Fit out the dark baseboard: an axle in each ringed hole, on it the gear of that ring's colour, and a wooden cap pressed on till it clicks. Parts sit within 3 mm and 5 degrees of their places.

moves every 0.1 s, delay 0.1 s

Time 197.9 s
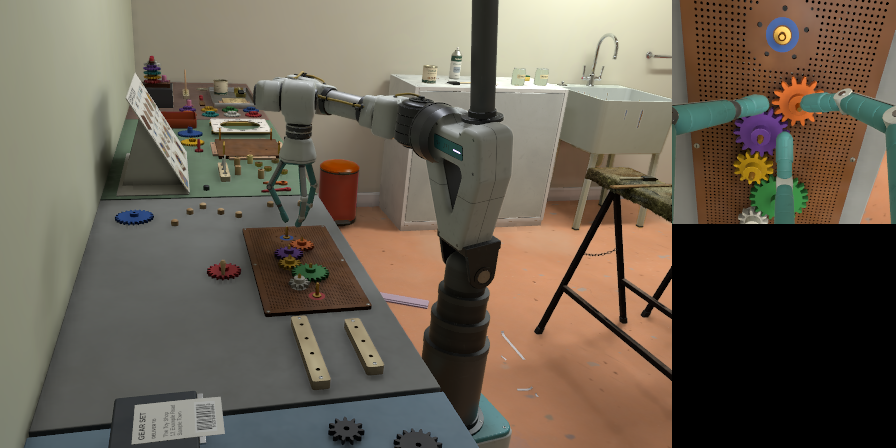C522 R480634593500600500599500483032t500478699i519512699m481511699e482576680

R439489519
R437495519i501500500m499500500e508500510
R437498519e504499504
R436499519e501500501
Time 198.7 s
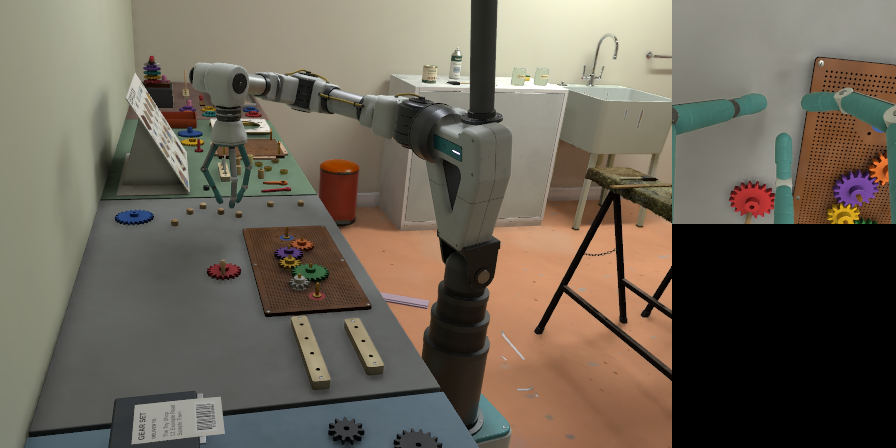C522 R437631607501600500599499483034t500477699i520512699m480511699e483575682

R437499518
R436499518
R437498518
R437498519
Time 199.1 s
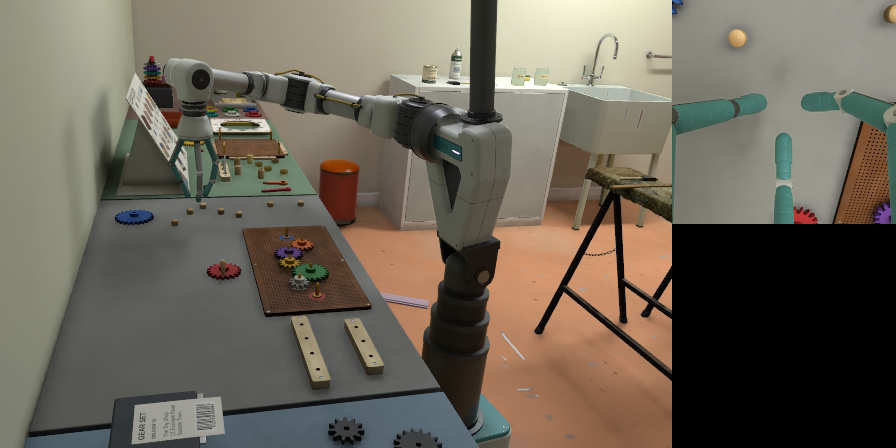C522 R415631614501600500599499483034t500477699i520512699m480511699e478575675

R437498519
R437499518
R437501518
R439508517
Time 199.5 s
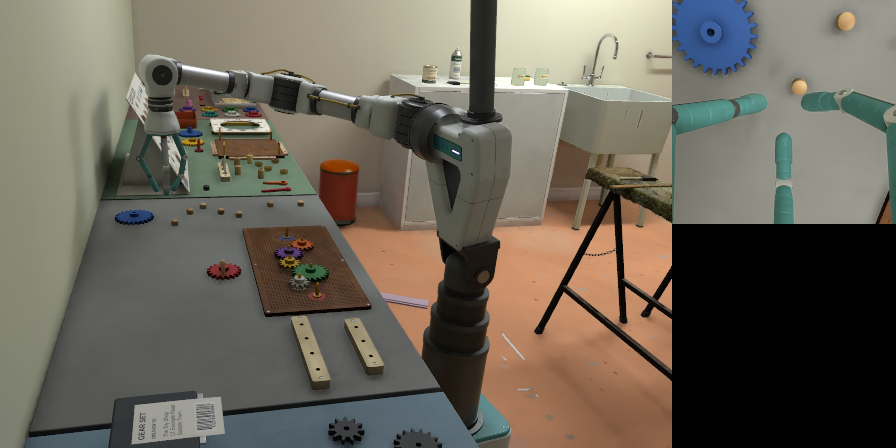C522 R396631621501600499599499483034t500477699i520512699m480511699e473574668

R443516516
R455526513
R469532509
R484530505
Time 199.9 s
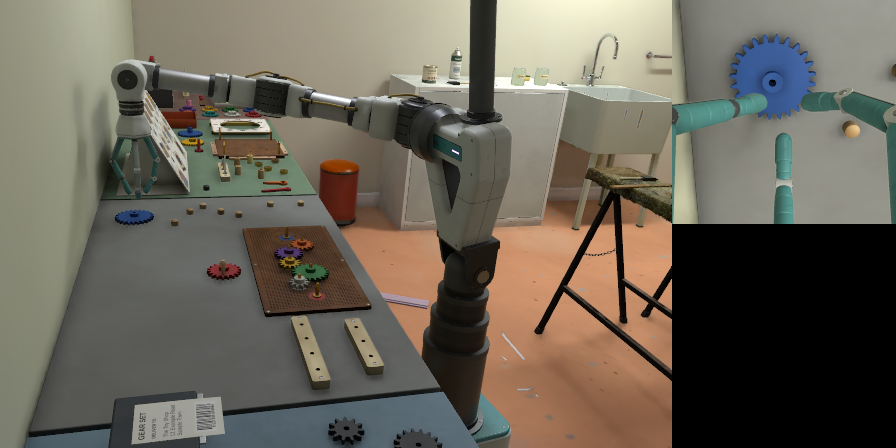C522 R377639627501600499599499483034t500477699i520512699m480511699e464574647

R494524502
R499514500
hold
hold
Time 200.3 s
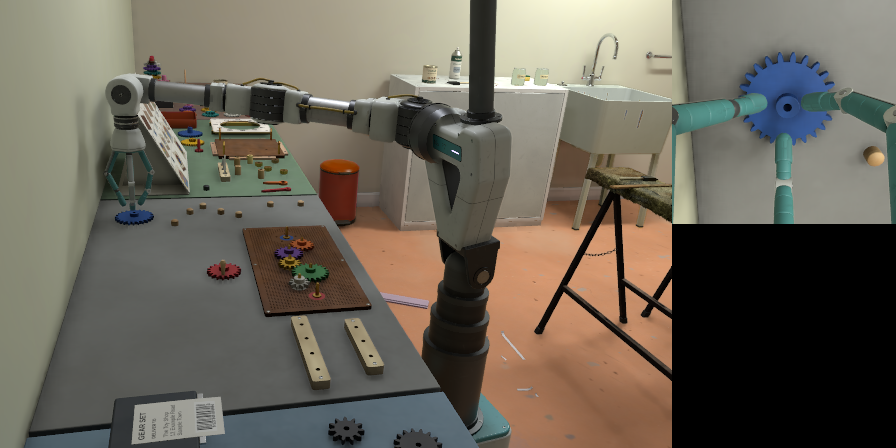C522 R374646628500600500599500483034t500477699i520512699m480511699e464577645

hold
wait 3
R505498500
hold
hold
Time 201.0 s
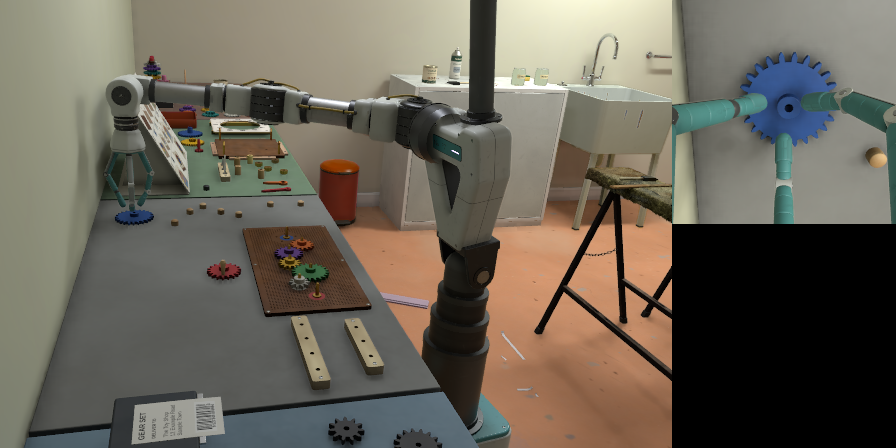C522 R374646628500600500599500483034t500477699i520512699m480511699e464577645

hold
hold
R504504499
R505510500
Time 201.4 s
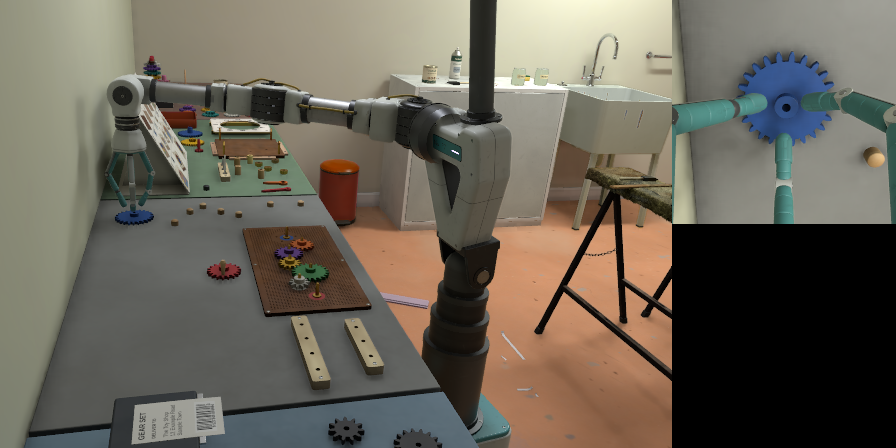C522 R375646628500600500599500483034t500477699i520512699m480511699e464578646

R504514500
R503512500
R502507499
R503503499
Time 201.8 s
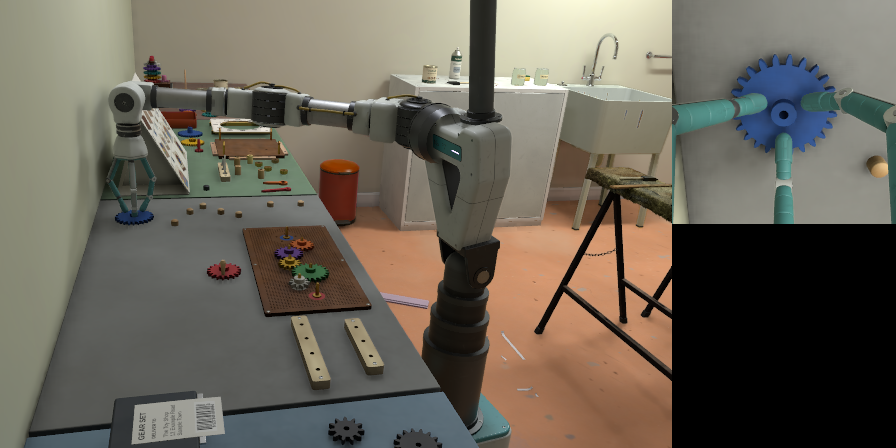C522 R375651628500600500599500483034t500477699i520512699m480511699e464580648

hold
hold
hold
Rt500503500i498499500m502499500
Rt500505500i496498500m504498500
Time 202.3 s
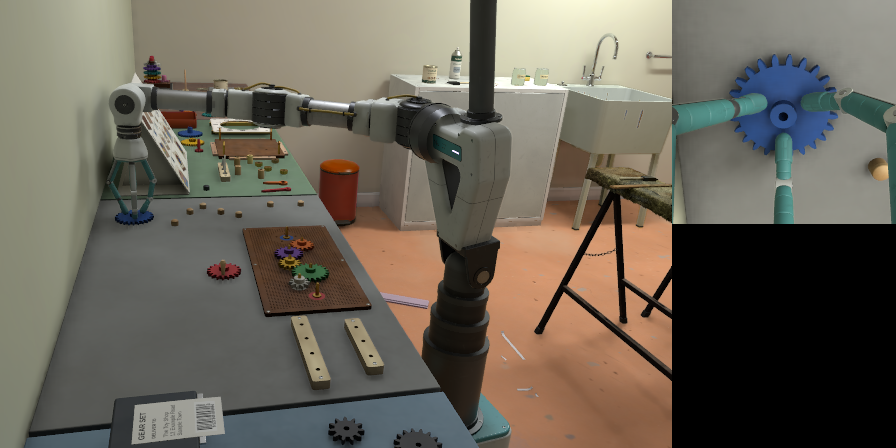C522 R376651628500600500599500483033t500478699i520511699m480511699e464580648

Rt500505500
Rt500505500i497498500m504498500
Rt500505500i497498500m504498500
Rt500505500i497498500m504498500
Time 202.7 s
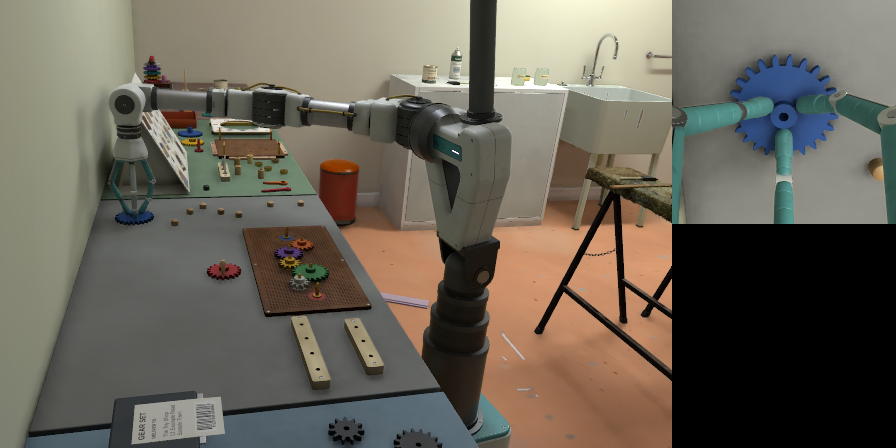C522 R376651628500600500599500483021t500485700i515509699m485509699e464580648

Rt500501500i496498500m499500500
Rt500503499i497498499m504497499
Rt500507497i492495497m509494496
Rt500506498i494496498m509495497
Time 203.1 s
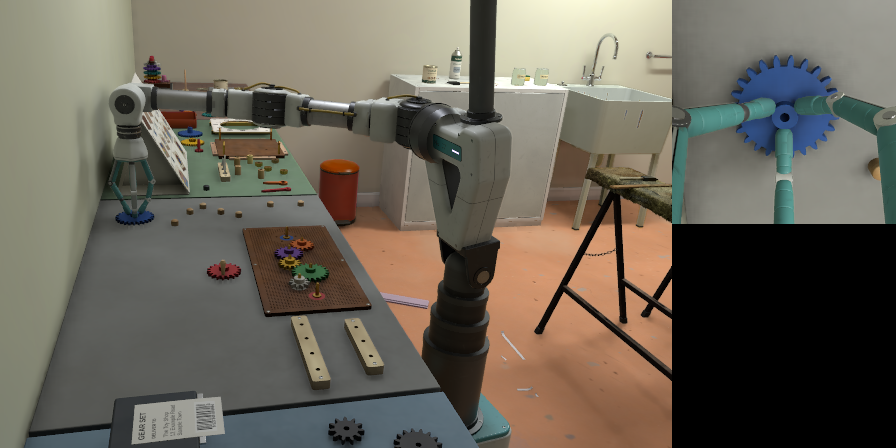C522 R376651628500600500599500483019t500485700i514508699m485508700e464580648

Ri494496498m507496498
R502497499
R502495499t500506498
R502491499m507495497
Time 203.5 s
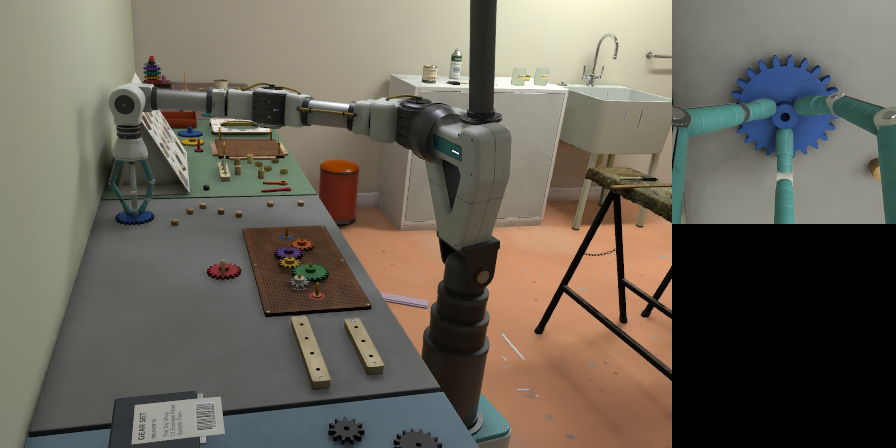C522 R376651628500600500599500483018t500486699i514508699m486509699e464580648

R503486500i493496497
R503479500m508495497
R504473500
R508465498i493495497
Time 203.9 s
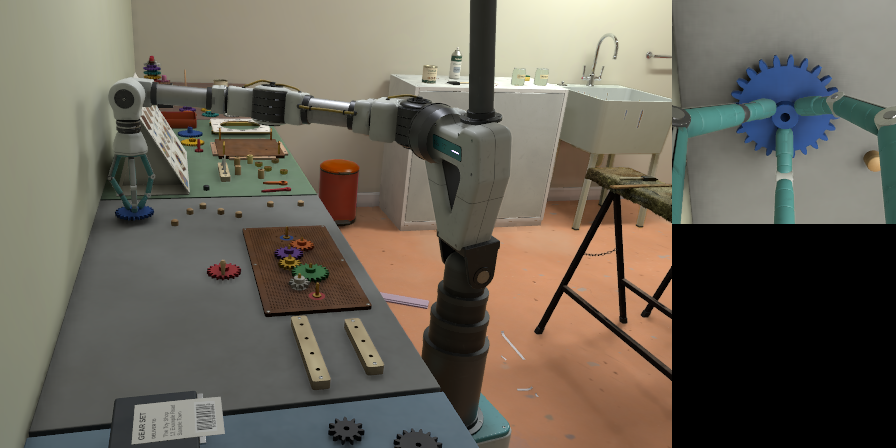C522 R376647628500600500599500483018t500486699i514508699m486508699e464578648

R515461497i492495497m508494497
R531463494t500507498
R547470492
R561480489500501499500m509494497
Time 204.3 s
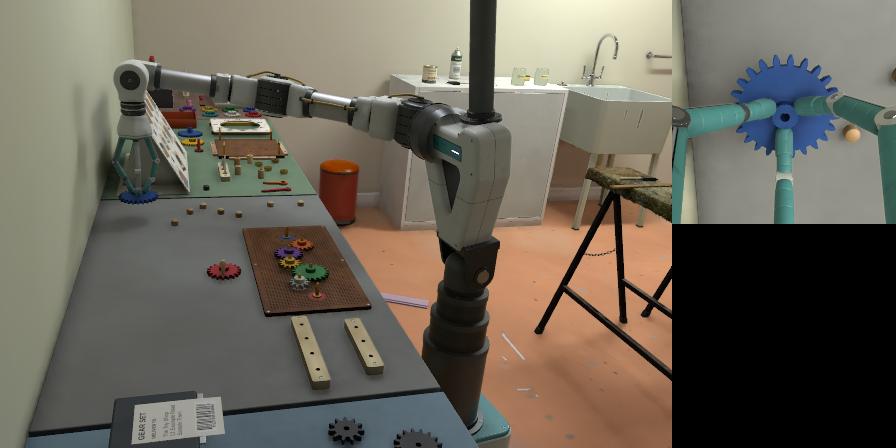C522 R383634626499600500599501483018t500486699i514508699m486508699e468573657

R568488488t500508498i491494497e524502550
R571494486
R572497486
R572498486500501499500m510493496
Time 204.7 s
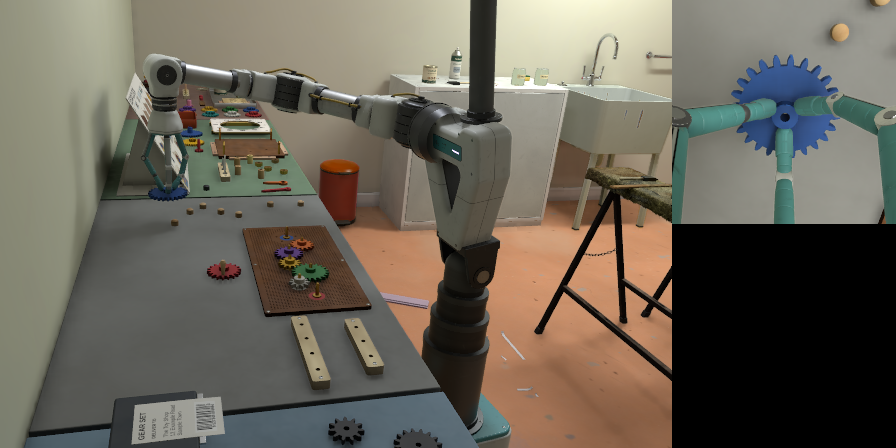C522 R406631622499600500598501482018t500486699i514508699m486508699e477574674

R572499487
R572499486
R571499486499501498500
R571499486
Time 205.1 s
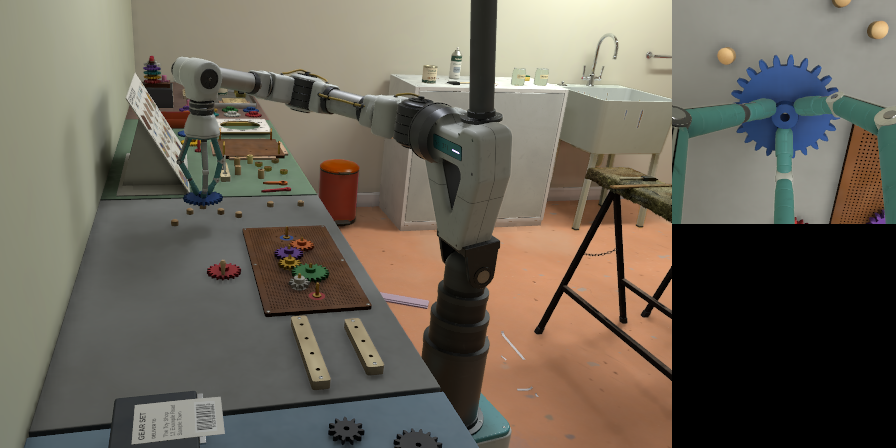C522 R429631617499600501598502481018t500486699i514508699m486508699e485576684

R571499487
R571499487500501499500
R571499486500501499500e515499516
R570501486
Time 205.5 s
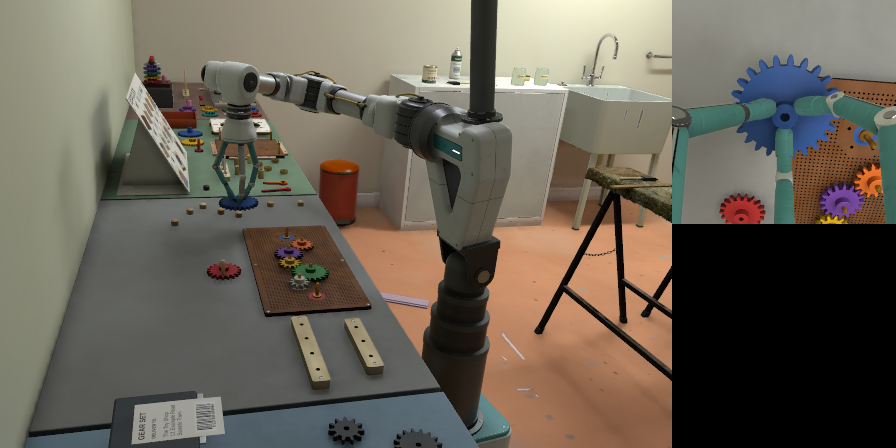C522 R453631612499600500598501480018t500486699i514508699m486508699e491576690

R569504487500501499500
R562509488
R552515490500501499500
R536519493
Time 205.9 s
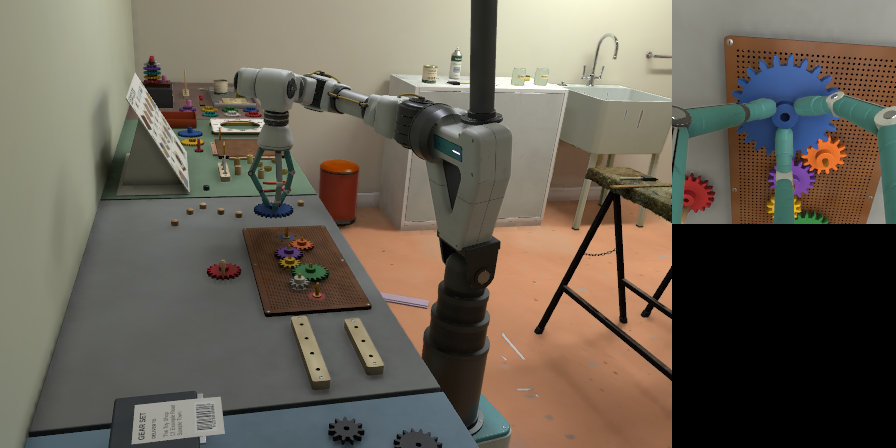C522 R472633608499600501598501479018t500486699i514508699m486508699e493576691

R521520496
R509514499
hold
R501501499
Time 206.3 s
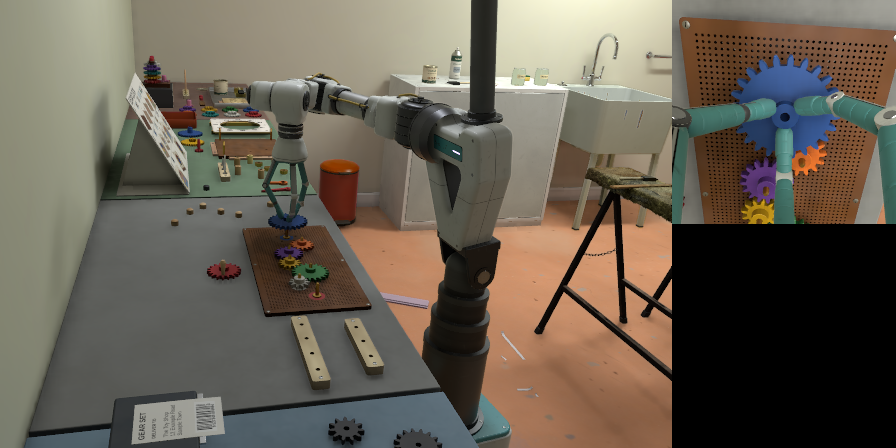C522 R479640606500600500598500478018t500486699i514508699m486508699e494578692

hold
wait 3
R500499499
hold
hold
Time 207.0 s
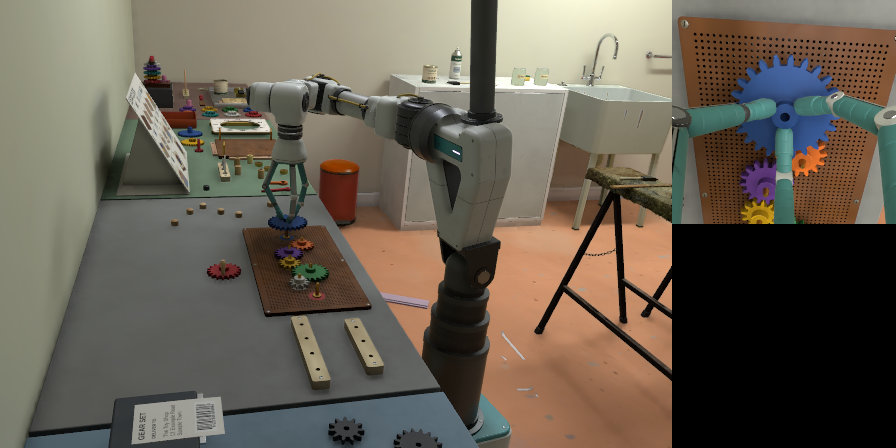C522 R478640606500600500598500479018t500486699i514508699m486508699e493578692

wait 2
R501499500
R501501499
R501504499
R501505499
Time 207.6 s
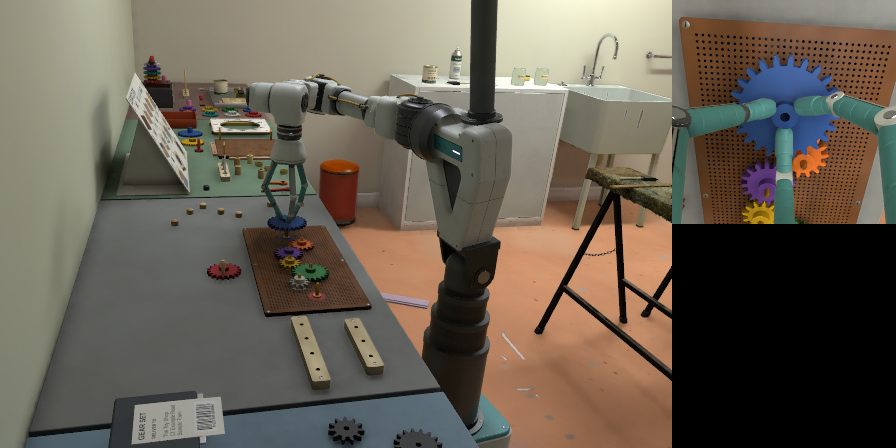C522 R478640606500600500598500479018t500486699i514508699m486508699e493578692

R501506499
R501506500
R501506499
R501506499
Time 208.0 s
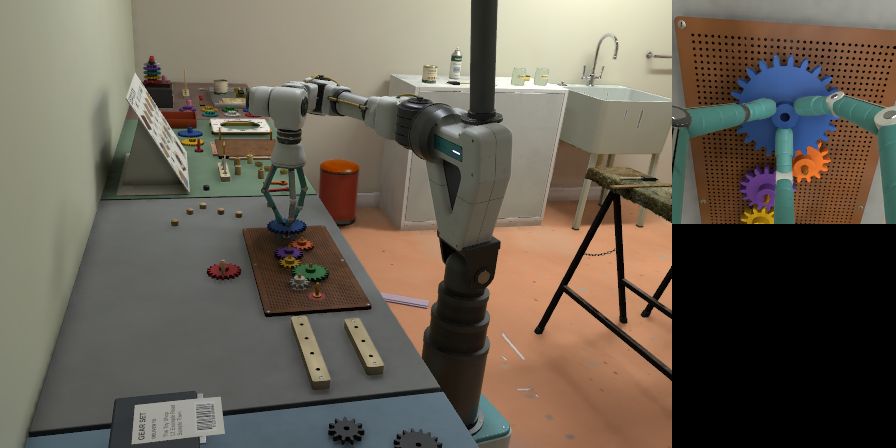C522 R478643606500600500598500479018t500486699i514508699m486508699e494579692

R502506499
R502506500
R502506500
R501506500t500508497m509493497
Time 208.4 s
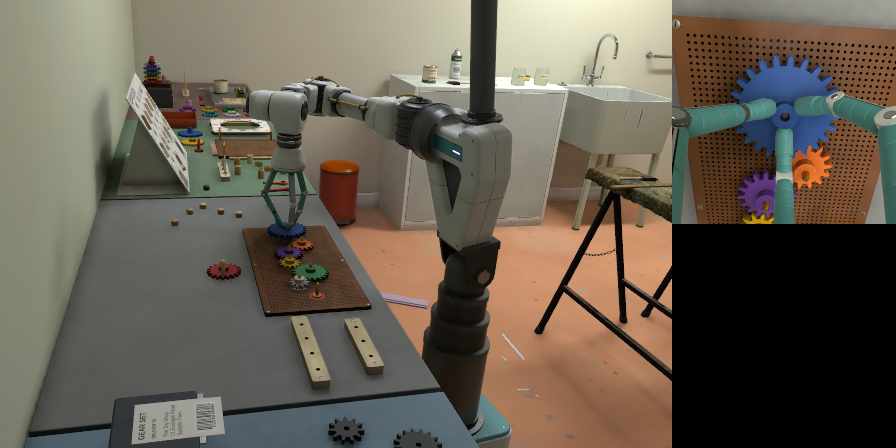C522 R478645606500600500598500479018t500486699i514508699m486508699e494579692

R501506499
R501506499
R501505499
hold
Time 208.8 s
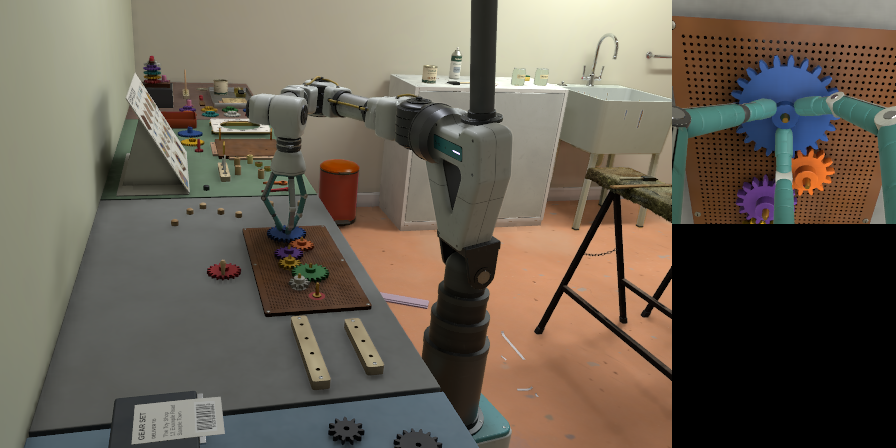C522 R478648606500600500598500479018t500486699i514508699m486508699e494580692

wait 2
Rt500506498i493495497m508495497
Rt500502499i497498499m503498499
R501498499t500499500i501500500m499500500
Rt500499500i501501500m499500500
Rt500498500i502501500m498501500
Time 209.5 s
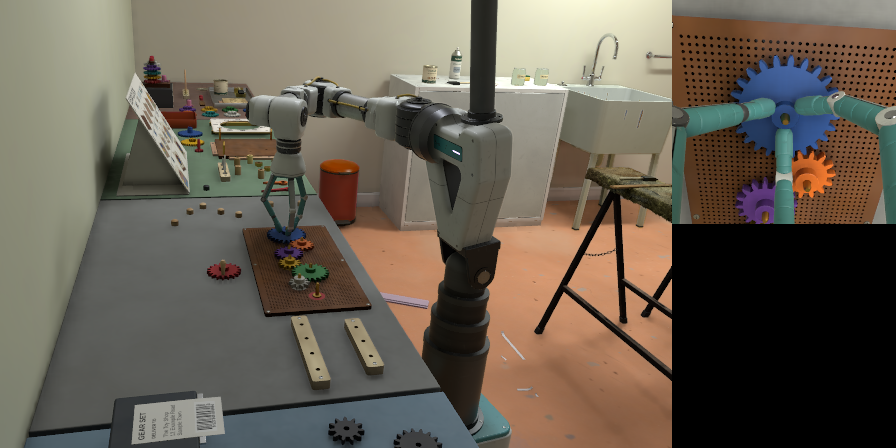C522 R478648606500600500598500479021t500485699i515509699m485509699e494580692

R502498500t500498500i502501500m498501500
Rt500494500i504502500m496502500
Rt500494500
hold
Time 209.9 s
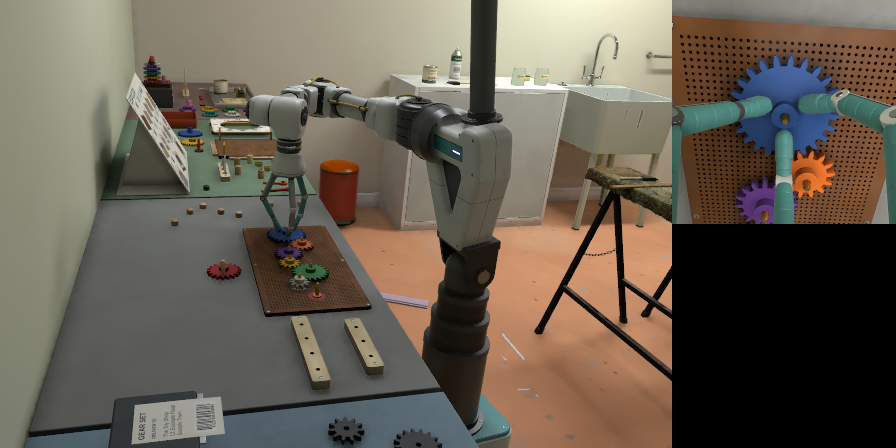C522 R478648606500600500598500479031t500479699i519511699m481511699e494580693

R501499499m499501500
Rt500499500
R501496499
R501492499
R501484499
R501477498
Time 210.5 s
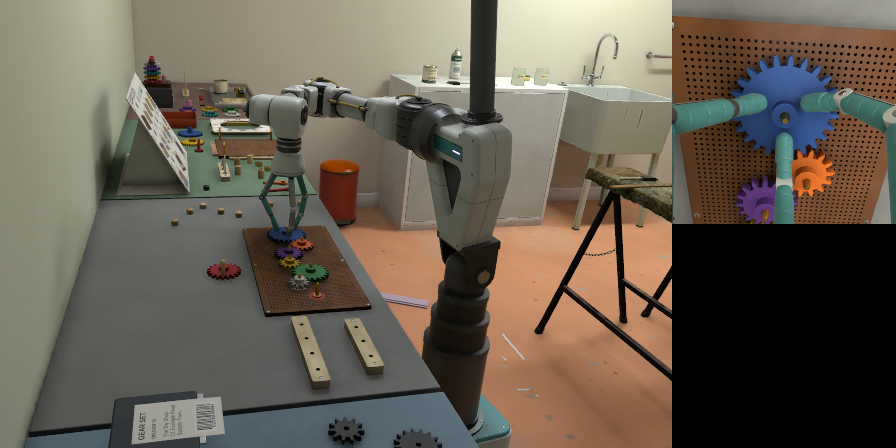C522 R478647606500600500598500479033t500477699i520512699m480512700e494580692

R498471493500497500500e496489497
R493468486500493500500e488489488
R485471471500488500500e475489474
R477478457500485500500
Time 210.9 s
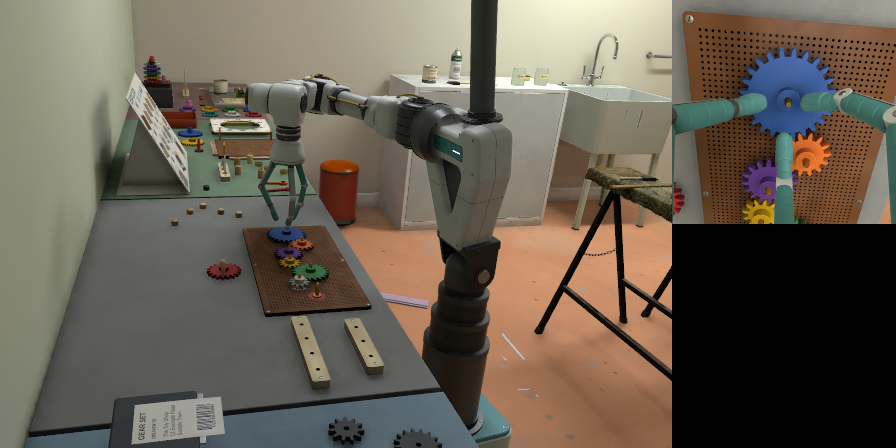C522 R476638604500600500599500483033t500477699i520512699m480512700e489576688

R471486445500483500500
R468492441500482500500
R468496440500482500500
R468498440500483501500
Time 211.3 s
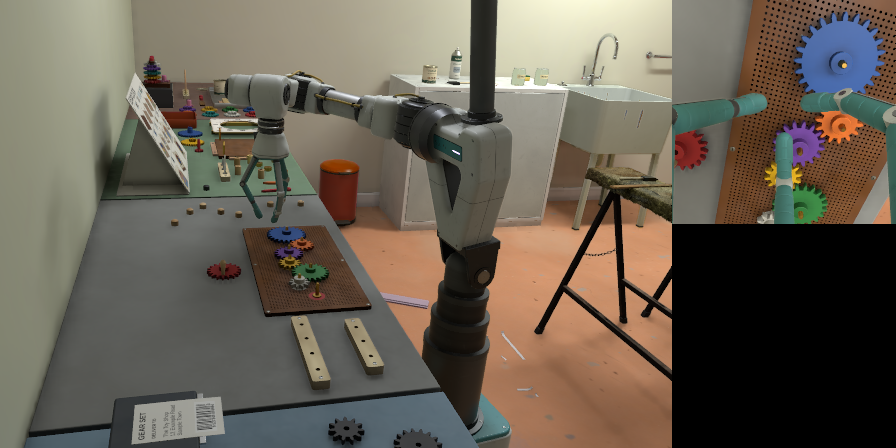C522 R466633586501600500600499503033t500477699i520512699m480512700e475575670

R468501440500483501500
R469503442499483501500e478500446
R472507447499482501500e483500453
R476510455499482501500
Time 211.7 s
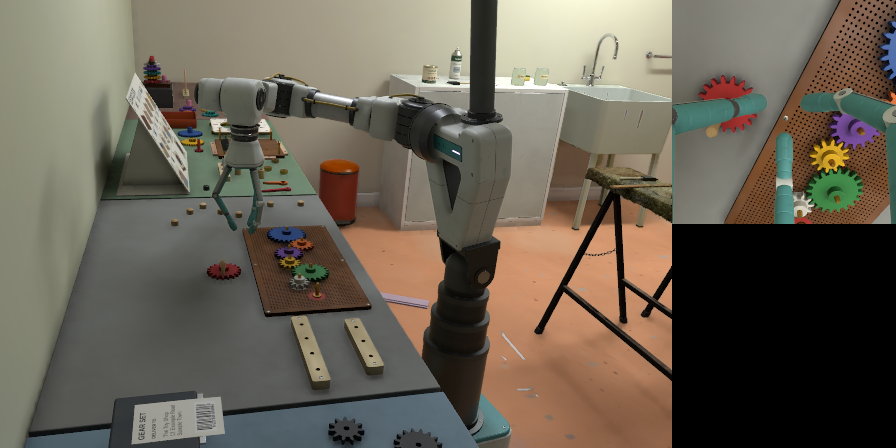C522 R456634569501600501598499520033t500477699i520512699m480512700e467575655

R483513469499484501500
R491514481499487501500
R497511492499492501500
R500506497
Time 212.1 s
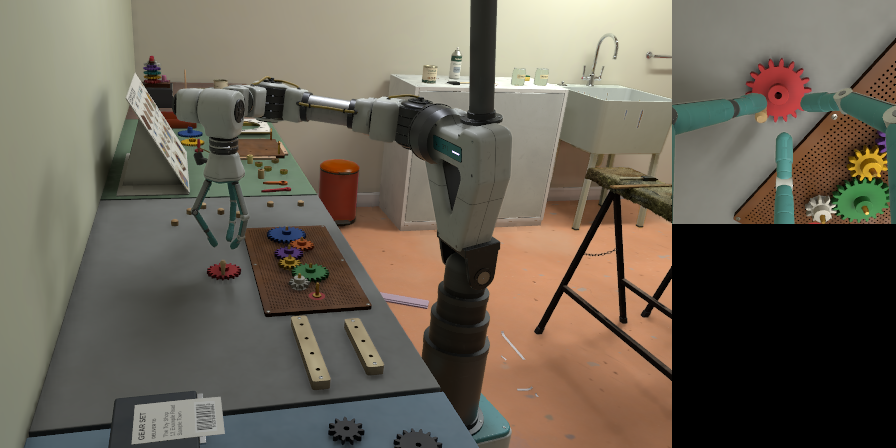C522 R448638557501600500592499539033t500477699i520512699m480512700e463576643

hold
hold
R501499500
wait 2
R501506500
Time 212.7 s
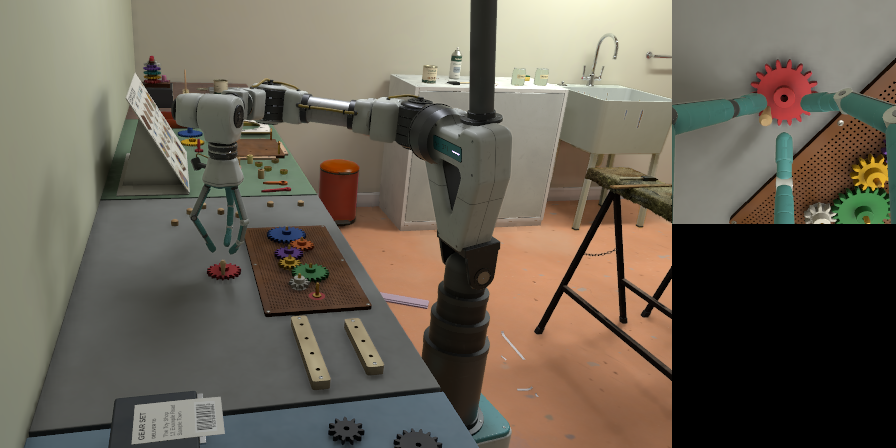C522 R448640556500600500591500542033t500477699i520512699m480512700e463577643

R501514500
R501522500
R501526500
R502523500
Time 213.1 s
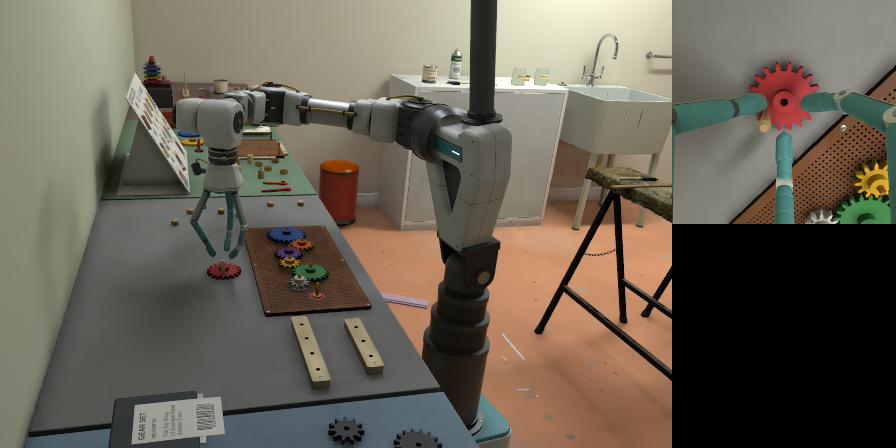C522 R447645556500600500591500542033t500477699i520512699m480512700e463580644

R502518499
R501510499
hold
R501500500
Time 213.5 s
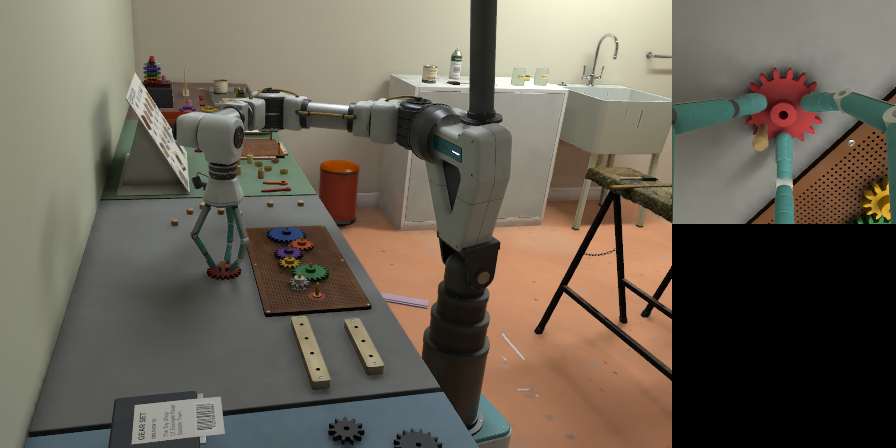C522 R447651556500600500591500542033t500477699i520512699m480512700e463582644

hold
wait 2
Rt500502500i499499500m502498500
Rt500504500i497498500m504497500
Rt500504500m504497500
